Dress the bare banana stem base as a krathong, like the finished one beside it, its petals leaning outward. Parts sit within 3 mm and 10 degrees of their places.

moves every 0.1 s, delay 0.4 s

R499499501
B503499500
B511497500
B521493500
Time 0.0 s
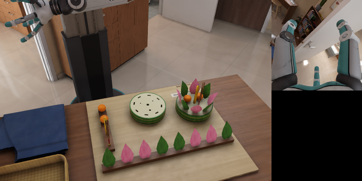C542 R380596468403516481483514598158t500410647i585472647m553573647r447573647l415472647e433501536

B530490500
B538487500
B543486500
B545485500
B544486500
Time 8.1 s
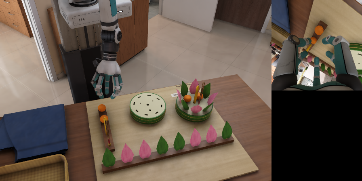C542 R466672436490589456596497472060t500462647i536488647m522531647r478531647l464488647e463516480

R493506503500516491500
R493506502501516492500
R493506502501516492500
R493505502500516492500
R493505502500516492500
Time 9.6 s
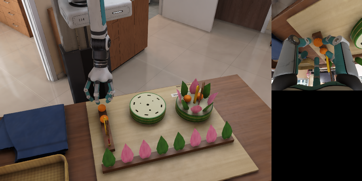C542 R458680439494593463547470417060t500462647i536488647m522531647r478531647l464488647e458521472

hold
hold
R498498501
hold
R499499501
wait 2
R501510498t500504500i496501500m498497500r502497500l504501500
R503520495t500507500i493502500m496494500r504494500l507502500
R502521494500499500500t500510500i490503500m494492500r506492500l510503500
R499516495t500511500i489504500m493491500r507491500l511504500
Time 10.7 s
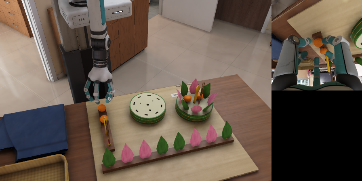C542 R458680439494593463547470417060t500462647i536488647m522531647r478531647l464488647e458521472

R498510497t500512500i488504500m493490500r507490500l512504500
R498505499t500503499i497501499m499498499r501498499l503501499
R499502499t500505498i492502497m496494497r504494497l508502497
Rt500502499i497501499m498497499r502497499l503501499
Rt500506499i492503498m495493498r505493498l508502498
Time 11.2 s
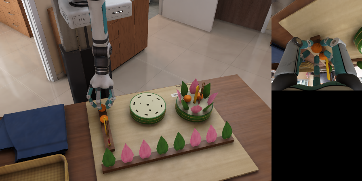C542 R459689437494593463548470417039t500473647i526492647m516523647r484523647l474492647e460530465

Rt500508497i488504495m493490495r507490495l512504495
Rt500509496i486504493m492489494r508489494l514505493
hold
R499499501r508489494
R499493501i488504494m493489494
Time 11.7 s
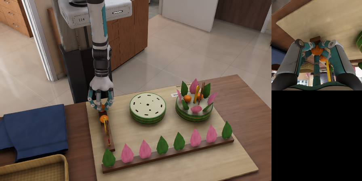C542 R459690436494593463548470418029t500478646i521493647m513519647r486519647l479493647e460530465

R500486500
R499478501
R499474501
R499483500
R499494501
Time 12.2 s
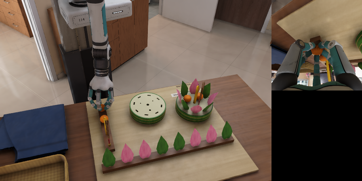C542 R459688436494593463548470418028t500479646i521493646m513518646r486519646l479493647e459528467

hold
hold
R511498503501501500500
R523496506
R535494508501500501500
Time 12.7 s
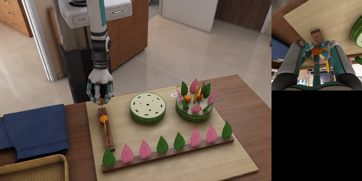C542 R459680436494593463548470418028t500479646i521493646m513518646r486519646l479493647e458521472

R543492508
R548490506500499499500
R549490505
R548492507
R546495508499500499500
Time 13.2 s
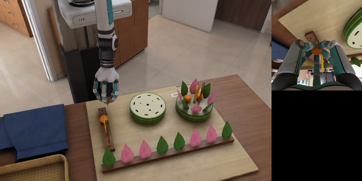C542 R473678439493593464547472417028t500479646i521493646m513518646r486519646l479493647e468520478

R539501508499501499500
R529506507500502500500
R516505503
R505501501
R500499501
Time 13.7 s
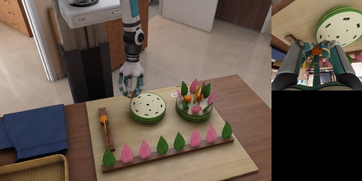C542 R498675442494593463548470417028t500479646i521493646m513518646r486519646l479493647e481520488

hold
hold
hold
R498504499500500501500
R498507497
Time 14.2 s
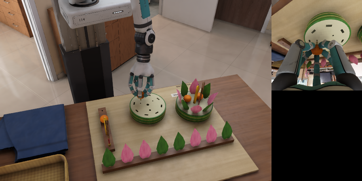C542 R504677444493593463547470417028t500479646i521493646m513518646r486519646l479493647e484522489

R499506497
R498503497
R498502498
R498502498
R499503499
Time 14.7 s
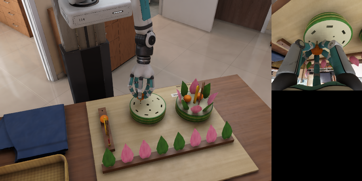C542 R504679443492593463547471417028t500479646i521493646m513518646r486519646l479493647e485524487

R499503501
R499502501i488505494l513506493
hold
hold
hold
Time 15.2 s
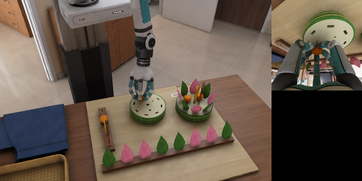C542 R504681442492593463547471417028t500479646i521493646m513518646r486519646l479493647e486526486

R499503501
R499506501
R499506501
R498504500
hold
hold
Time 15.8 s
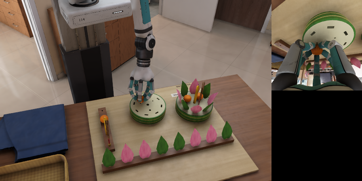C542 R504683442492593463547471417028t500479646i521493646m513518646r486519646l479493647e487527485

hold
R499499501t500504498i494503497m496494497r504494497l507503497
Rt500499500i499500500m500499500r500499500l501500500
Ri501500500m500501500r500501500l499500500
Rm500501500r500501500
R498499500t500499500i501500500m501501500r500501500l499500500
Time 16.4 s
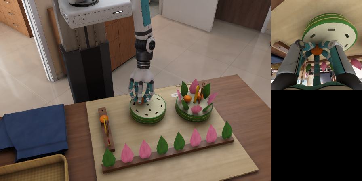C542 R504684442493593463547471417029t500478646i521493647m513519647r486519647l479493647e487528485

R498498500r499501500
R499495501t500495499i505498499m503504499r497504499l495498499
R499491503t500492500i509497499m505506499r495506499l492497499
R500483507t500489501i511496500m507509500r494508500l489496500
R500476509t500489500i510497500m506508500r494508500l490497500
R492473506500503500500t500492500
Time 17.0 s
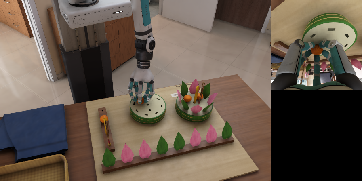C542 R504684442493593463547471417033t500477646i523493647m514521647r485521647l477493647e487527485

R481474498500506500500t500496500i504499500m502503500r498503500l496499500
R469488486501510500500
R460503476502512500500
R457512472501513500500
R456514473500514500500
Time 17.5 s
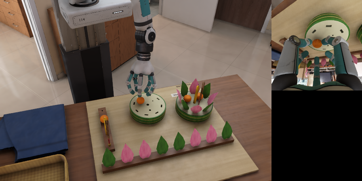C542 R501671444491593463543471415059t500462646i535489646m522530646r478530646l465489646e481517491

R457514474499513500500
R459513475498512500500
R464511479498511500500
R472509483498509499500
R483505490499505499500
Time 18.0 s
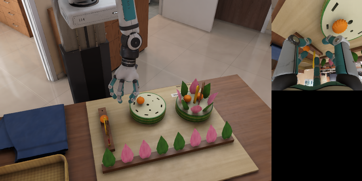C542 R478677430483593468521472406059t500462647i536488646m522531646r478531646l464489647e471522478

R493501496
hold
hold
R497508498t500502500i499500500m500499500r501499500l502500500
R495517496t500505500i496501500m498496500r503496500l505501500
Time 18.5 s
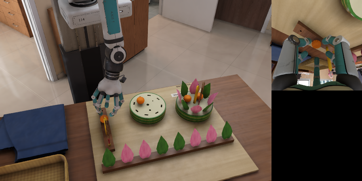C542 R466681422480593469508470405059t500462647i536488646m522531646r478531646l464489647e465526470

R494519495t500509500i492502500m496493500r505493500l508502500
R495515495t500510500i490503500m494491500r506491500l510503500
R496510497t500511500i489504500m493491500r507490500l511504500
R498506498t500511500i489504500m493491500r507490500l511504500
Rt500505500i491503500m496494500r503496500l505502500
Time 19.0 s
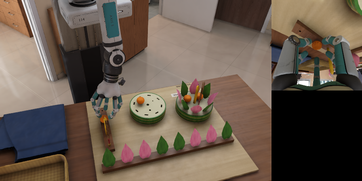C542 R465686421480593469508470405055t500465647i534489646m521529646r479529646l467489647e465531466

Rt500501500i495502500m499498500r500499500l505502500
Rt500503498i497501498m497497498r503496497l504501498
Rt500507496i493502495m495493495r506491495l509503495
Rt500510495i489504493m492489493r509488493l513504493
Ri488504494
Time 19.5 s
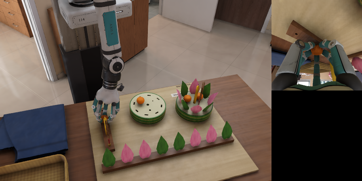C542 R464690419480593469508470405031t500477647i522493648m514520647r486520648l477493647e465534464

R499498501
R499492501
R499485501
R499478501500501500500
R499475500
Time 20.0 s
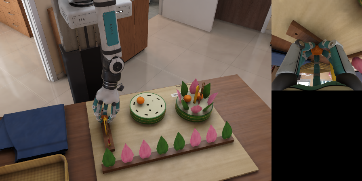C542 R464690419480593469508470405029t500478646i521493646m514519646r487519647l479493647e465534464

R499483500
R498494501
hold
hold
R510497504
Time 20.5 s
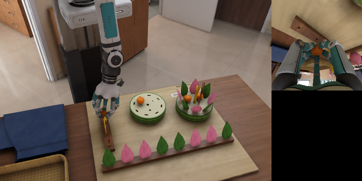C542 R464680419480593469508470405029t500478646i521493646m514519646r487519647l479493647e463526469

R522495507499500499500
R532493511499500498500
R539493513499500498500l512505493
R543492514499500498500
R545490514499500498500
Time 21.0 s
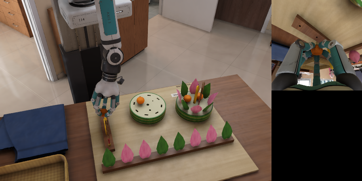C542 R468679420480593468508469405029t500478646i521493646m514519646r487519647l479493647e466525471

R545489514499499498500
R544489515499499498500
R543492517499500498500
R542495520
R538501525501501501500
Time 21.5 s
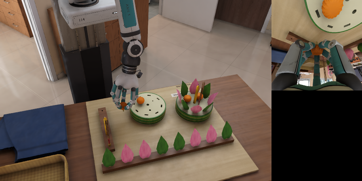C542 R490675427483593467507467406029t500479646i521493646m514519646r487519647l479493646e477523481

R532507529502501502500i489505494r507488493l512505494
R524510528502501502500
R516509524502501502500
R507505515
R502501506
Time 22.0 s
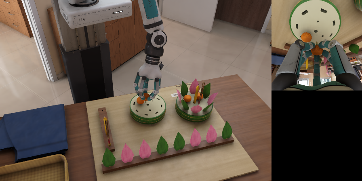C542 R513674439483593467506467406029t500479646i521493646m514519646r487519647l479493646e489525490

R499500501
hold
hold
hold
R498503500499500501500
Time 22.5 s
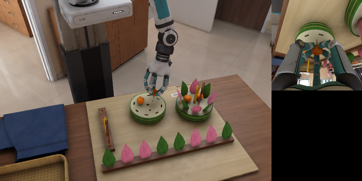C542 R519677447480593469506469405029t500479646i521493646m514519646r487519646l479493646e494528493

R498507500498500501500
R498507499498499501500
R497503498
R496502498
R497502499
